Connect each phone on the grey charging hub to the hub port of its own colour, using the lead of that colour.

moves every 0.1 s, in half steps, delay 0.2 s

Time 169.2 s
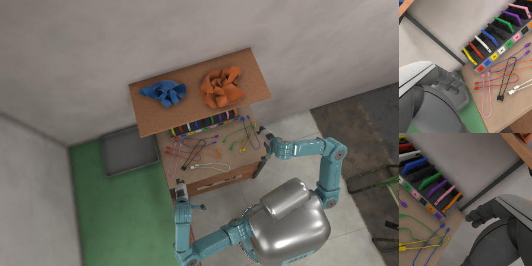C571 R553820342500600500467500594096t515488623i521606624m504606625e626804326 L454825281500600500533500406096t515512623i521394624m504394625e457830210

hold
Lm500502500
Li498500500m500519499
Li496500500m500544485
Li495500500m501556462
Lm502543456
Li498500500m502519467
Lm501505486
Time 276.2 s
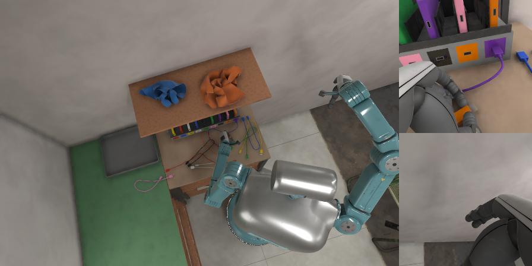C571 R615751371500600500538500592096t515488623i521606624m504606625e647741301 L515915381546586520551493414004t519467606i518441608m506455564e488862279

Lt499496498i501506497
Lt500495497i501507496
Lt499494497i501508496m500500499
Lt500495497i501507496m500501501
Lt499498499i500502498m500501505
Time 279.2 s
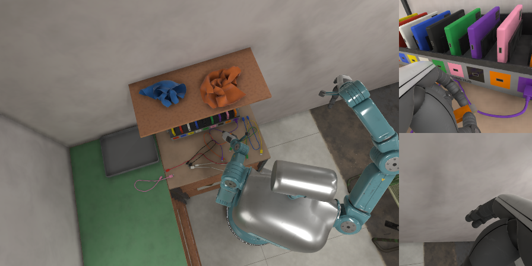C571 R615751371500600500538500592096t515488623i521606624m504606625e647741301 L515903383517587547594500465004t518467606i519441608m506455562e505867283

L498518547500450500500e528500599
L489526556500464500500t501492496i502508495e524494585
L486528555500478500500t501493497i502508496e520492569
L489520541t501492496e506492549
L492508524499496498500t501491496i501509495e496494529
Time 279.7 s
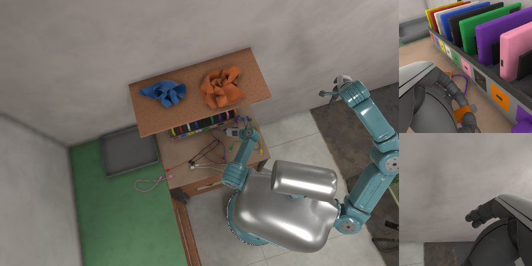C571 R615751371500600500538500592096t515488623i521606624m504606625e647741301 L514907395491586550599502515004t518467606i518441608m506455562e515868310

L495502511t501492496
L498502501500500500500t501495498i501506497
L500500500t501496498i501505497
Lm500500501
hold
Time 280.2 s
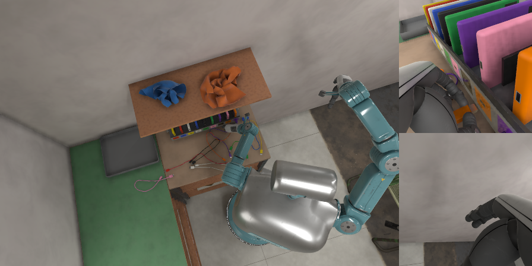C571 R615751371500600500538500592096t515488623i521606624m504606625e647741301 L513909400490586550598501518004t518467607i518441608m506455562e514867314

hold
hold
hold
hold
L499500503498498501500t500495498i501506497
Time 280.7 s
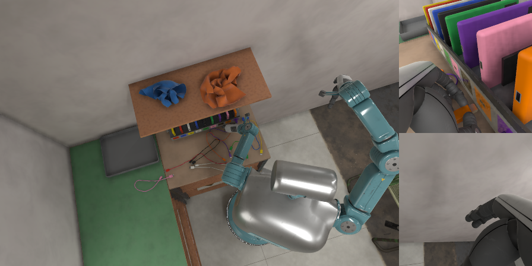C571 R615751371500600500538500592096t515488623i521606624m504606625e647741301 L513909400490586550598501518004t518467606i518441608m506455563e514867314

L500498507497496502500t501492497i502509496
L499496510496496501500t501491496i502509495
L499496510497496499500
L498498508498496501500
L498498508m500500499
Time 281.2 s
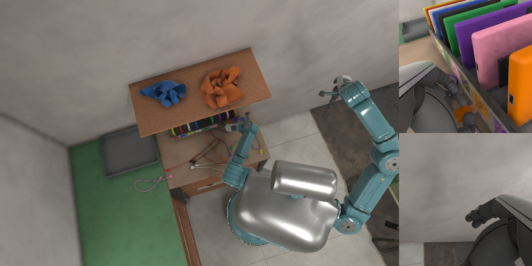C571 R615751371500600500538500592096t515488623i521606624m504606625e647741301 L513909401488587548598503520004t518467607i519441608m506455563e516866316

L498500508500496500500
L499500510500492500500
L499498510500490500500t501490496i501510495
L498498511500490500500t502489495i502512494
L497498514500492500500t502487493i502513492
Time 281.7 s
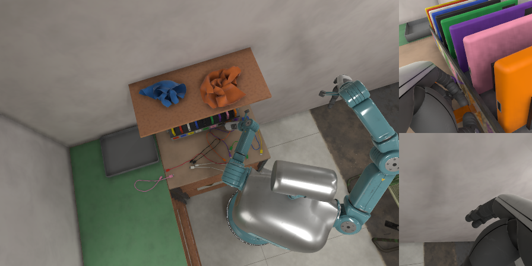C571 R615751371500600500538500592096t515488623i521606624m504606625e647741301 L512908403485587546597503525004t518467606i519441608m506455562e518865320

L497498514500492500500t503485493i503515491
Lt503484491i504516489
Lt504482490i504518488
hold
Lt504482491
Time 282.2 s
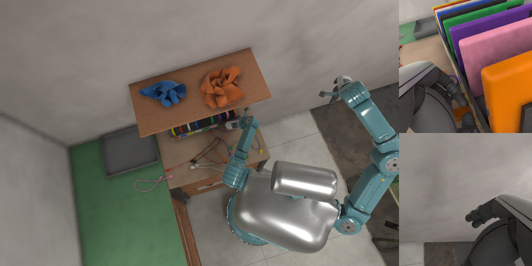C571 R615751371500600500538500592096t515488623i521606624m504606625e647741301 L512908404482588545595503531003t517467606i518441609m506455562e520864323

hold
L498500511506500501500
L496502512508502502500
L496502512511504502500
L496502512512502504500
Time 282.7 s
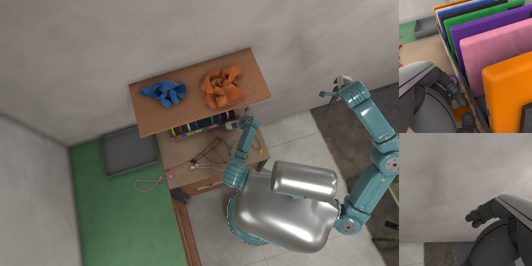C571 R616751371500600500538500592096t515488623i521606624m504606625e647741301 L512908404482586547595503531003t517467606i518441608m506455562e520864322

L497502514511502502500
hold
hold
L497502509t504486494i503514492
L497502507t501495498i501505497
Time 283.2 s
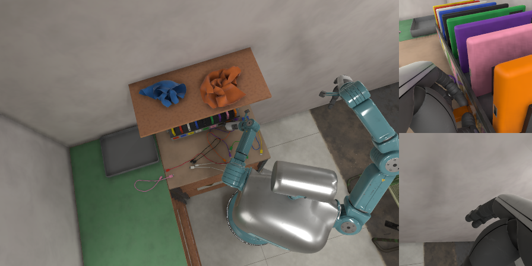C571 R616751371500600500538500592096t515488623i521606624m504606625e647741301 L512909404481583553595502530003t517467606i518441608m506455562e519865320

L499502506t500501500i500499500
L499504503
L501504494497500499500t500503501i500498500
L504504485494500499500t500504501i500497500
L509504477493500497500
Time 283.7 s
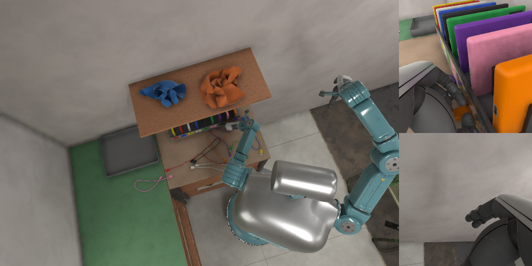C571 R615751371500600500538500592096t515488623i521606624m504606625e647741301 L512909404482583553595502530005t517468606i518439608m506455562e519865319

L511504473492502496500
L511504473492502496500t499504500
L507504478493500497500t501499500i500503500m500501512
L504502488t501495500i500505500
Lt501495500i500505500
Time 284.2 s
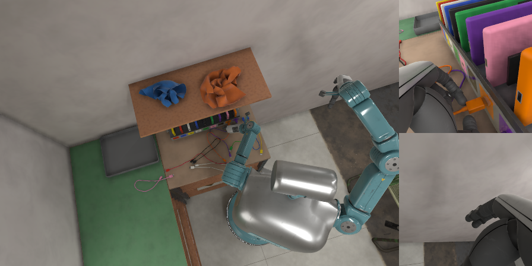C571 R616751371500600500538500592096t515488623i521606624m504606625e647741301 L514910398485586548596501529010t516471606i518437608m506455563e519866316

L498500501t501496500i501506500
L499500503t500497500i501506500
L498500504i501506500
L498500504t500498500i500500499
L499498506t500497500
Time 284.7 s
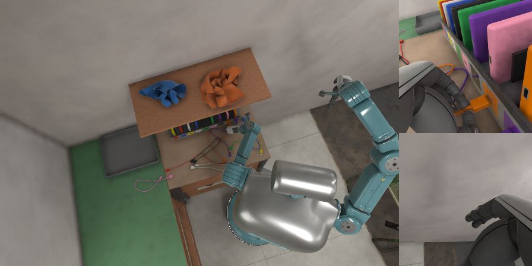C571 R615751371500600500538500592096t515488623i521606624m504606625e647741301 L514910397485587547596501529000t518465607i519445609m506456574e519866315

L499498510t500497500
L498498511t501497500
L496498515t501496500
L495498518500498500500
L495496518502496499500t502496501i500501500
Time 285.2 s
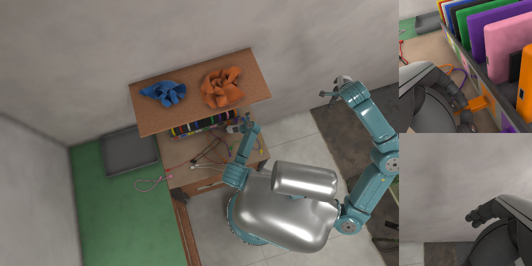C571 R616751371500600500538500592096t515488623i521606624m504606625e647741301 L514910398485587547596501529000t516462606i518443608m506456574e519866316

L496494519502496499500i500501500
L496496519500496500500t503501500i500502499
L496496522501496502500t503497498i501506497m500500499
L494496523t504494495i502510495m500500497
L496496522t504491495i502511495
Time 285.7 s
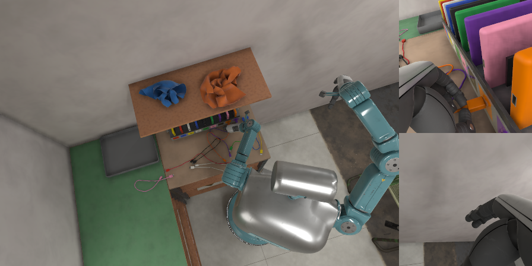C571 R616751371500600500538500592096t515488623i521606624m504606625e647741301 L514910399483587546594501533000t515459606i518442608m506456574e520865318

Lm500500497
Lm500500497
Lm500500497
hold
L496496519502504499500t504494497i502508496
L498498511502510499500t503501499i500502498m500500502
L499498506502510499500t503509501i500495500
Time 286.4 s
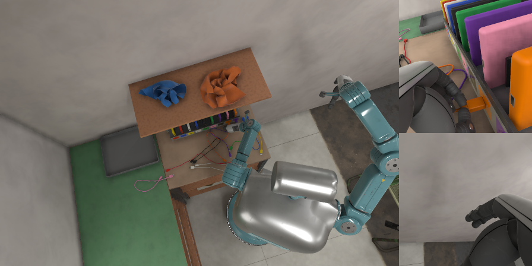C571 R616751371500600500538500592096t515488623i521606624m504606625e647741301 L514910399482587546594501534000t515458605i519443607m507456569e521865319

L500500500500506500500t502512503i499493501
L501498494t502512504i499492502m500500502
L502492489t501508501i499493501m500500502
L505482482500502500500t500502499i499498500m500501503e489504488
L507470478500504500500
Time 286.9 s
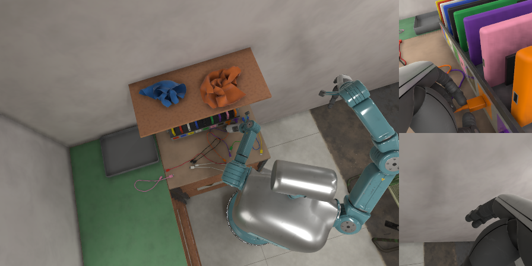C571 R615751372500600500538500592096t515488623i521606624m504606625e647741301 L514910399485587547596501530007t517469607i518437608m507456571e519866316

L508456476500508500500
L507444471500514500500i500501500
L508432468500522500500
L508426468500526500500
L507432474500524500500
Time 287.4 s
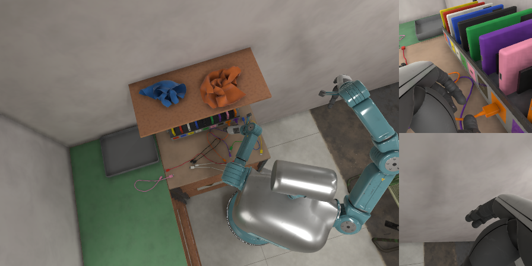C571 R615751371500600500538500592096t515488623i521606624m504606625e647741301 L516900393488587548597501524009t517471606i517435608m507457574e516867310

L507448481500520500500e473502489
L504470488500512500500
L501488494
hold
hold
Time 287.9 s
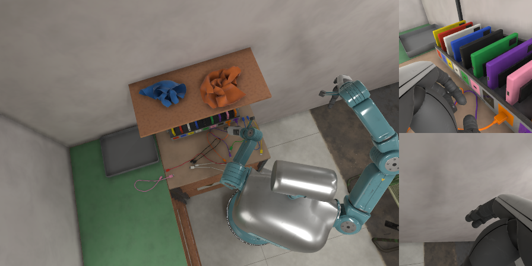C571 R615751371500600500538500592096t515488623i521606624m504606625e647741301 L518885387497587550600500505009t517471606i518435608m507457574e510868305

B501499500
B506493500
B514482500
B524471500
L508498502 B531462500
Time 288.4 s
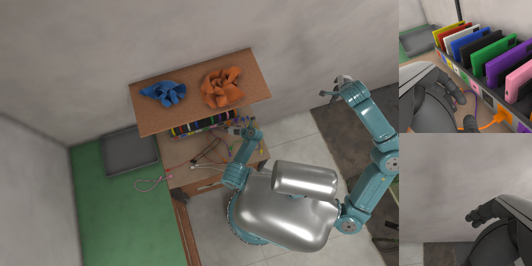C571 R617751372500600500538500592096t515488623i521606624m504606625e648741302 L519885387498587550600500505009t517471606i518435608m507457574e511868305

B535457500
B534458500
B530464500
B522474500
B512486500
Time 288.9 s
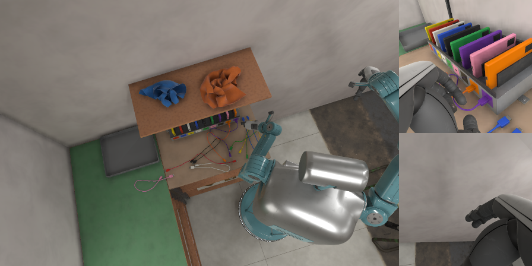C571 R644752380500600500538500592096t515488623i521606624m504606625e672741309 L546885395497587550600500505009t517471606i518435608m507457574e536868313

hold
hold
hold
hold
hold
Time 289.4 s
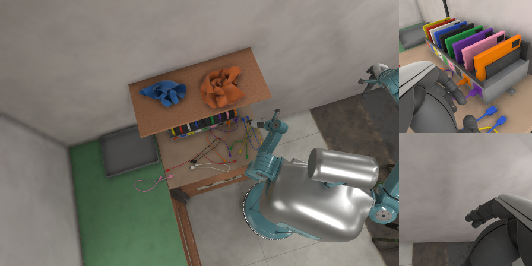C571 R650751382500600500538500592096t515488623i521606624m504606625e682741312 L552885397497587550600500505009t517471606i518435608m507457574e545868316

hold
hold
L500500500500486500500
L496502498498474501500t500498500i500503500
L481504489497466499500t500499500i500501500
